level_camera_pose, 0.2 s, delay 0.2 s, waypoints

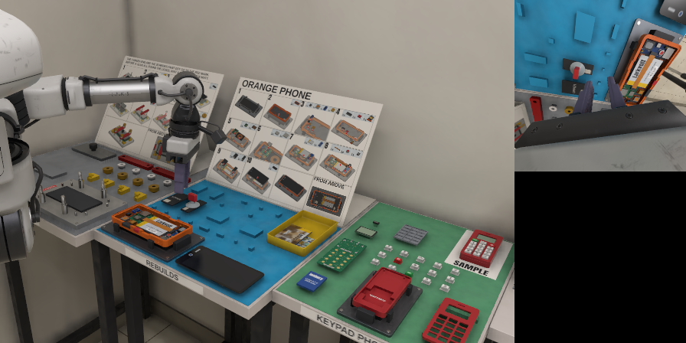R -158 468 1021, -7 100 -5, -14 -6 -99, 26. Base. Camera 550, 1 39 92, 100 -3 0
R461617505493600495486494401026 B500500500

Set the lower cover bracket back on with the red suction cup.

R463617511497600498458497409026
